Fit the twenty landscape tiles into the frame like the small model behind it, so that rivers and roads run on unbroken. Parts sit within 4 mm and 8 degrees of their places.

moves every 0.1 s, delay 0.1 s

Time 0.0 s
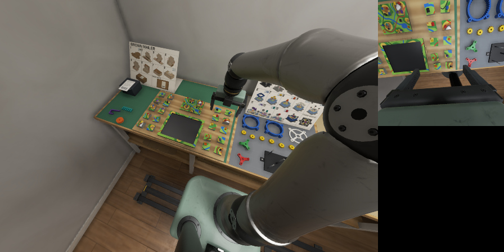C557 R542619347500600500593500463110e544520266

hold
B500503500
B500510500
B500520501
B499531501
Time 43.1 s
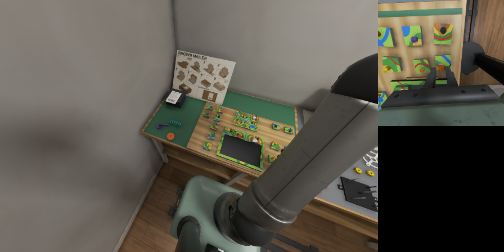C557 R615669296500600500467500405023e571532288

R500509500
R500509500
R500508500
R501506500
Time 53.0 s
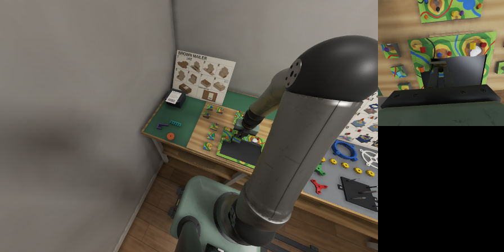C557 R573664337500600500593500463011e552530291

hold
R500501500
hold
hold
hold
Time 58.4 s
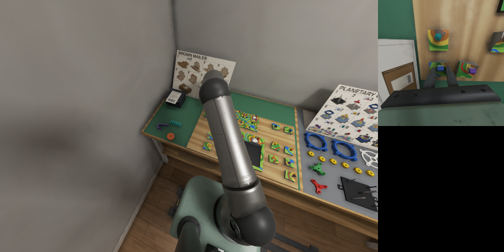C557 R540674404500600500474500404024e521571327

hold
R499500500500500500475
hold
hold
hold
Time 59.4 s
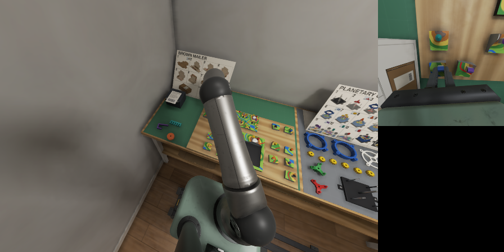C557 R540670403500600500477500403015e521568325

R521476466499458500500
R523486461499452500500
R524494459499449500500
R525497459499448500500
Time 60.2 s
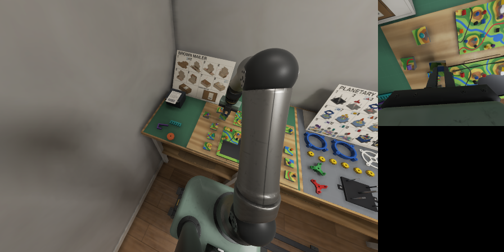C557 R559659371500600500591500460015e542540306

R525500460499448500500e524484477
R524499459500449500500
R524499459500449500500
R524500461500450500500
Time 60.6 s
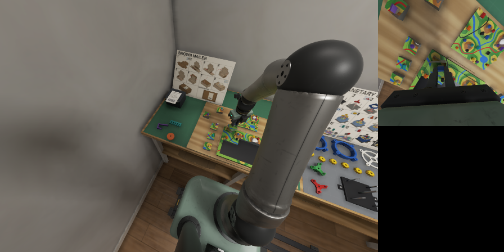C557 R570659353500600500593500536015e554533295

R521501465499454500500
R518501470500461499500
R512508480500474500500
R506515490499487500500
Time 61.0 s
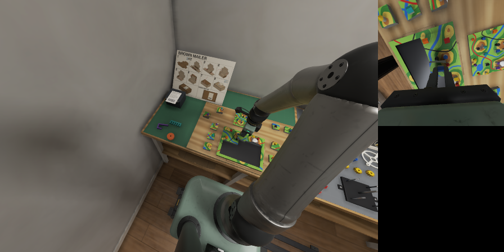C557 R579659338500600500549500587015e563528285

R502515497499495500500
R501509499
R500505499
hold
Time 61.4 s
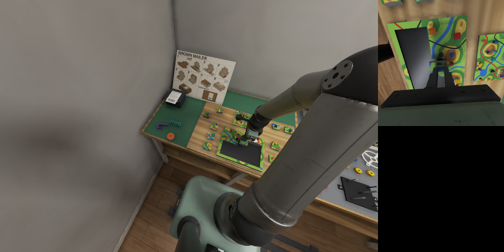C557 R581665335500600500537500593015e566530288

hold
R500500500
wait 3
R502500500
R503500500
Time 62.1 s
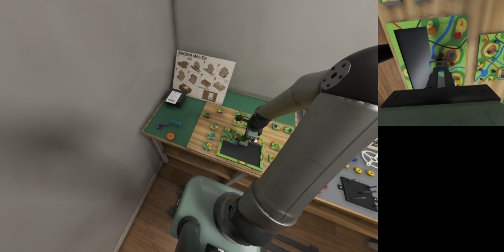C557 R581666335500600500538500593015e566531288

R502502500500499500500
R500505500
R500510500
R500514500
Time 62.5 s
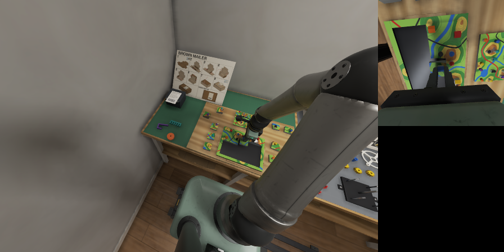C557 R582667335500600500537500593015e567531289

R499512502
R499509503
R499506503
R500504502
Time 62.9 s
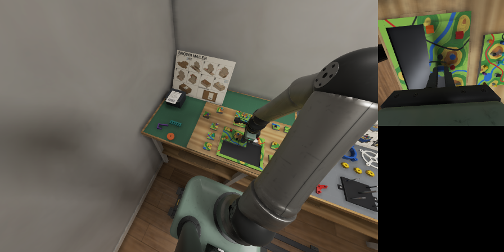C557 R581672335500600500537500593015e568534293

hold
R500501501501500500500
hold
hold
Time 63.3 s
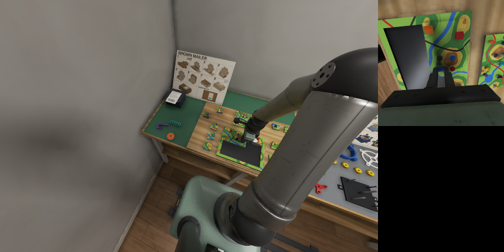C557 R581673336500600500537500593015e568535294

R500500501500500500510
R500500501500500500506
hold
hold
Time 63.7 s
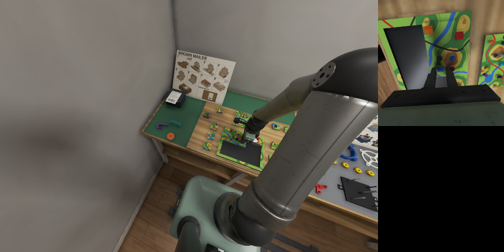C557 R581673336500600500537500593021e568535294

R500499500
R500492500
R500485500
R497483502500498500500
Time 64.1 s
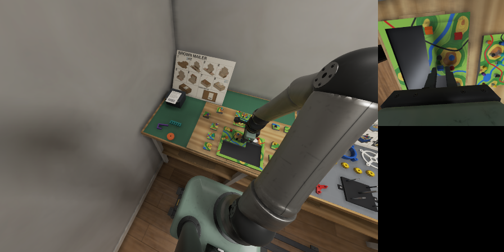C557 R581670336500600500537500593021e568534293

R491485507500494500500
R476491519500486500500
R461497530500478500500
R452501537500472500500
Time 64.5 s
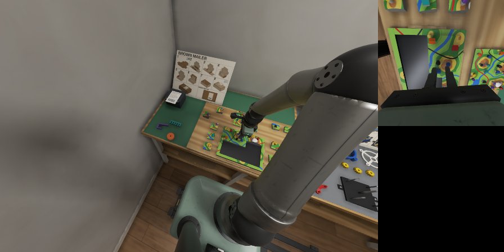C557 R574665342500600500522500597021e565531291

R450500538500471500500
R451500537500471500500e484511522
R455500535501473500500
R466501526501480500500
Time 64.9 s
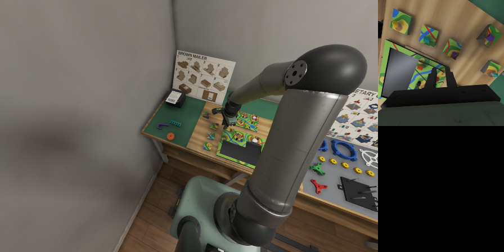C557 R552665358500600500478500598021e559536300

R479503516500488500500
R490503508500494501500
R497503503
R500503500
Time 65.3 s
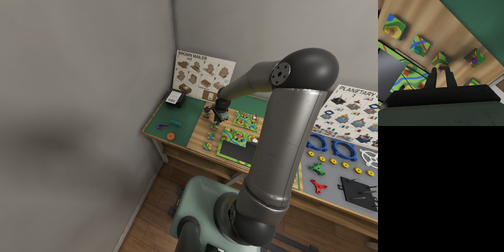C557 R544666365500600500463500593021e556540305

hold
hold
R501500500
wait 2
R500504500
